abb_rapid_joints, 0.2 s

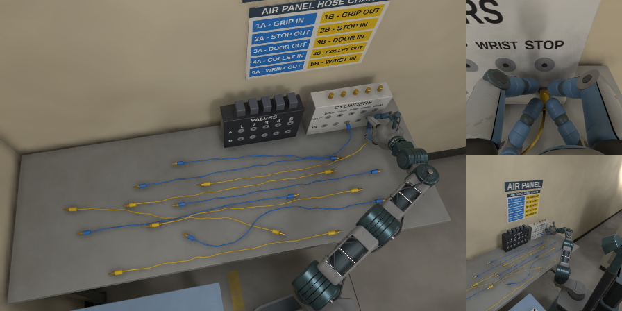R joints -13 81 54 44 -55 25 128, 688 -429 75, 86 -14 -48, -45 -64 -62, 20, tips 0 -23 155, 20 0 153, 0 16 153, -16 0 153. Torso joints 381. Base. Camera 176 332 1226, 43 -16 -89, -33 -94 1
MoveAbsJ [-13.5,81.3,53.6,44.2,-55.2,24.5,127.7], vmax, fine, tool0;
g_MoveTo 20.2;
Set_thumb [0.0,-23.2,154.7];
Set_index [19.8,0.0,153.1];
Set_middle [0.0,16.1,152.7];
Set_ring [-15.6,0.0,152.6];
Set_torso [381.3];
Set_base [0.0,0.0,0.0];

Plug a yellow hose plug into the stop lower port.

MoveAbsJ [-13.4,81.2,53.6,44.2,-55.1,24.6,127.8], vmax, fine, tool0;
g_MoveTo 37.8;
Set_thumb [0.0,-27.6,157.8];
Set_index [27.0,0.0,157.6];
Set_middle [0.0,31.1,158.7];
Set_ring [-30.6,0.0,158.6];
Set_base [0.1,0.0,0.0];
